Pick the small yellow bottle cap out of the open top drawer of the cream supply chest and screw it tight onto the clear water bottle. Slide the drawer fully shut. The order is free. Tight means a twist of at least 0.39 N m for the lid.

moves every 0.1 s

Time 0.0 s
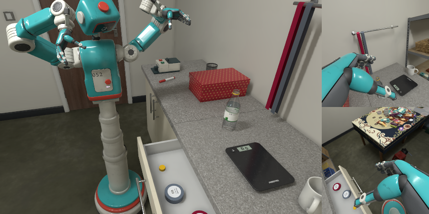C531 R433552417571560464433542439063t510492581i514569582m503570583r492570580l481569568e374546447 L521536459533562429406528481063t510508581i514431582m503430583r492430580l481431568e504546526

R499500501 L499499501
Lm500501500
Li499500500m500513499r500507501l500501501
Li497500500m500529490r500528496l501516505
Li496500500m501537475r501542478l504536497
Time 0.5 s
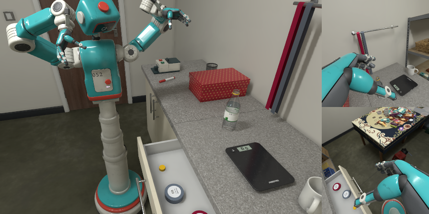C531 R433552417571560464433542439063t510492581i514569582m503570583r492570580l481569568e374546447 L521536459532562429406528481060t510508581i513431582m503444581r492439581l482435569e504545526

R498499501 Lm501527471r502535465l505541479
Lr501516471l503527470
Lr500503485l501508474
Lm500501495r500500496l500500489
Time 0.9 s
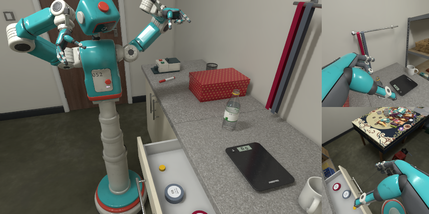C531 R433552417571560464433542439063t510492581i514569582m503570583r492570580l481569568e374546447 L521536459532562429406528481047t510508581i510431582m504471552r493474547l486475542e504545526

hold
Rm500499500 Lr500500498l500500499
Ri499500500m500487499r500493501l500499501
Ri497500500m500471490r500472496l501484505
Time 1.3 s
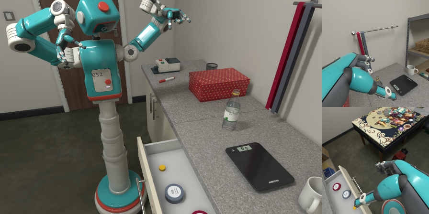C531 R433552417571560464433542439063t510492581i513569582m503562582r492566581l481568568e374546447 L521536459532562429406528481047t510508581i510431582m504471550r493474545l486474540e504545526

Ri496500500m501463475r501460481l504464497 Lr500500499l500500499
Rm501472471r502465465l505459479
Rr502483468l503473470
Rr501496481l501492475 Lr500500499
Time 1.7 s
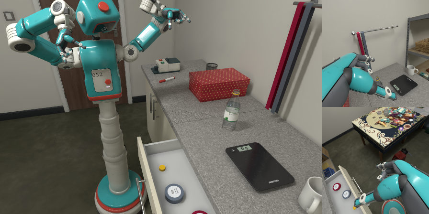C531 R433552417571560464433542439047t510492581i510569582m504529553r494526547l486525547e374546447 L521536459532562429406528481047t510508581i510431582m504471550r493474544l485474539e504545526

Rm501499496l500500489
Rm501500497r500500498 Lt500498501i500501501l501500500
R498501501499500501500m500500497l500500498 L498504500501502501500i500502501
R496503500497499503500 L498511497502506504500t500497501i500501501
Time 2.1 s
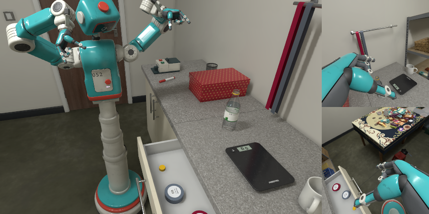C531 R432552417571561463433541438047t510492581i510569582m504528550r494526544l486525540e374546447 L521538458530563429405527484045t510506582i510432582m504471550r493474544l486474539e504546526

R494507498494498507500 L499524491505512509500t500496501i500504501
R491512497491498511500 L499539485507519514500t500487502i500514502m501500499r500499499l500500499
R488516495488496515500 L499551480508524517500t500496500i500504500r500499500l500499500
R485518495487494516500 L498556478509526518500t500488501i500512501r500500499
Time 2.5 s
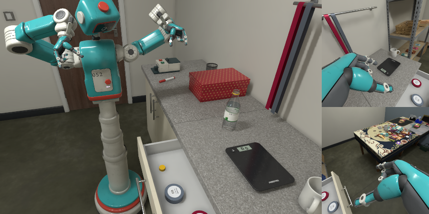C531 R428558414561567457431519430046t510492581i510569582m504528549r494526544l486526540e371548447 L520556451495573432401506514032t510498583i510441584m504471549r493473543l486474539e512557523

R483520495488492516500 L497559478508526517500t501475497i502525496m500500498r500500498l500500499
R480522495489490516500 L495560479507525516500t500504499i500496499m499500500r501500500l500501500
R478523495491487515500 L492561480506523514500r500500501e508567470
R477524497494483513500 L492562481505520511500m500500501e499559478
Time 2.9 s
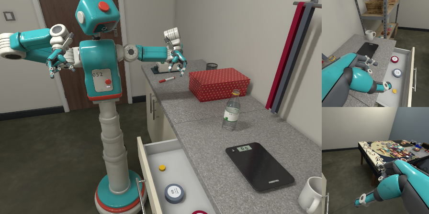C531 R420568412553573457443493418046t510492581i510569582m504528549r494526544l486526540e363554448 L517582442456574449414482547031t510497583i510441583m504471548r494473543l486475539e519582513

R476525498496481510500 L492563484503518509500e493547489
R476525500498481506500 L491562486502516506500e491537495
R478524501500481502500 L490562488501513503500e489533496
R481524501500482499500 L490563488501510500500
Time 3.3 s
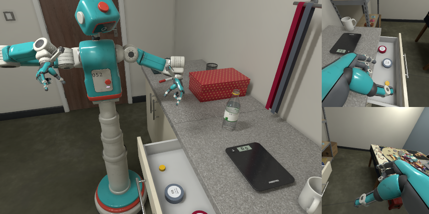C531 R411579412558576471469488406046t510492581i510569582m504528549r494526544l486526540e349566455 L513609435441571462428474564037t510501582i510437583m504471549r493473544l486475539e515600510

R484523501500483496500 L490563489500507497500
R487522502500485494500 L490562490500505494500
R489521503498488493500 L489562492499502491500
R491521503497490492500 L489562493499500488500
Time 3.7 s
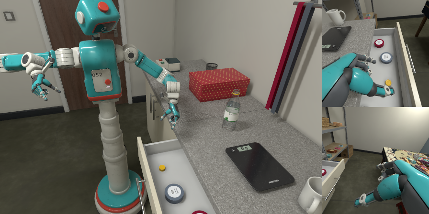C531 R406588412569570483488488402046t510492581i510569582m504528549r494526544l486526540e341576466 L509636431446577466430482569037t510501582i510437583m504471549r493473544l486475539e509612509

R492520504496491491500 L490563495500497486500
R493519505495492490500 L493563496500495485500t500499500i500501500
R495518505494493491500 L496560499500494486500t500494501i500507501
R496517505494494492500 L499555501501495488500t501480500i501520500m500500499r500500499l501499499
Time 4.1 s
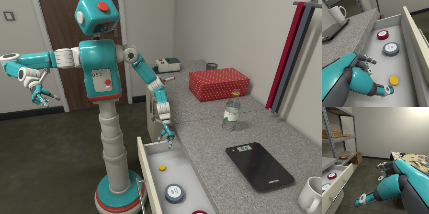C531 R404597414580559486497481402046t510492581i510569582m504528549r494526544l486526540e338580474 L507663429465586463423496564032t510498583i510441583m504471549r493473544l486475539e497623507

R497513505496496493500 L502543503501496492500t500494500i500506500m500500501r501500500l500499500
R498508504497498495500 L503528503500498496500t501483498i502516498m500500499r500500499l500499499
R500504503 L502514503t499508499i499490499m500500501r500500501l500500501
L502505502
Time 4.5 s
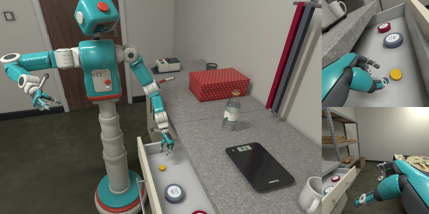C531 R403600415583554486498478403046t510492581i510569582m504528549r494526544l486526540e338582476 L508674430471588462421500562013t511486582i511453583m504471548r493473543l486474539e491627504

R500499501500499500500 Li499488500
R500499501
hold
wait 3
R500499502 L500499502
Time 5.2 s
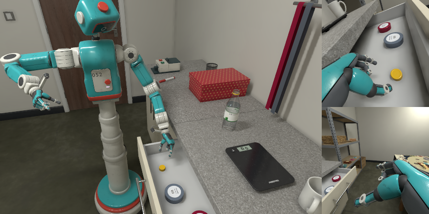C531 R403600415583554487499478403046t510492581i510569582m504528549r494526544l486526540e338581476 L508674430471588463421500562031t509497582i510441583m504471549r493473544l486474540e491627504

hold
hold
hold
L500499501e495502498
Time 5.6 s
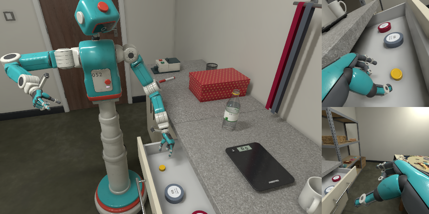C531 R403600415583554487499478403046t510492581i510569582m504528549r494526544l486526540e338581476 L508674430471588463421500562031t509497582i510441583m504471549r493473544l486474540e492627504

Le485507496
L500499501e478510494
Le476510492
Le476508490
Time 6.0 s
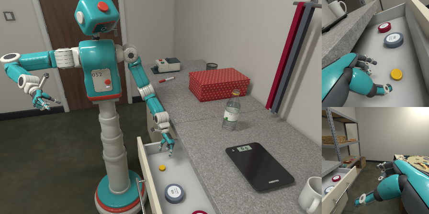C531 R403600415583554487499478403046t510492581i510569582m504528549r494526544l486526540e338581476 L508674430471588462421500562031t509497582i510441583m504471549r493473544l486474540e484630503

Le476506487
Le476504485
L500502500
L500505498501502499500
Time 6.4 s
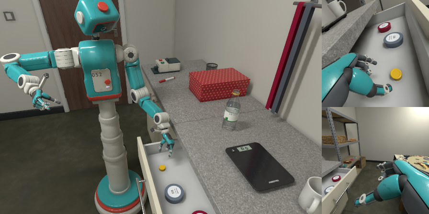C531 R403600415583554487499478402046t510492581i510569582m504528549r494526544l486526540e338581476 L508675430471588463421500562031t509497582i510441583m504471549r493473544l486474540e475632498

L499511495500504499500
L498517492500506500500
L498520491500506500500e518492485
L498520491500505500500
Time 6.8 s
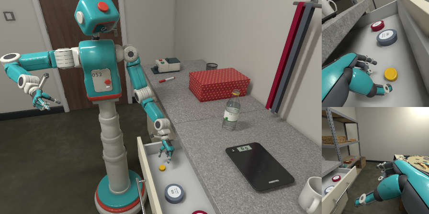C531 R403600415583554487499478402046t510492581i510569582m504528549r494526544l486526540e338581476 L507681427468588465426500568031t509497582i510441583m504471549r493473544l486474540e480630494

L498518493500503500500
L496515495
L495512496499501501500
L496510497t501498500i500502500e506482470
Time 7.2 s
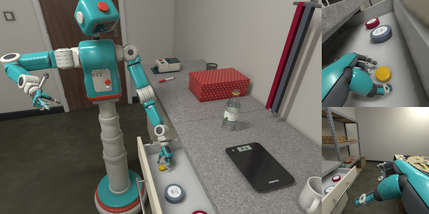C531 R403600415583554487499478403046t510492581i510569582m504528549r494526544l486526540e338581476 L505688423467588466429500570031t509497582i510441583m504471549r493473544l486474540e483625485

L498506500500500500500t501494500i500506500e504484475
L497502502501500499500t500494500e501491487
L498500502t500494500i500505500
L499499502500500500500t500495500i500505500
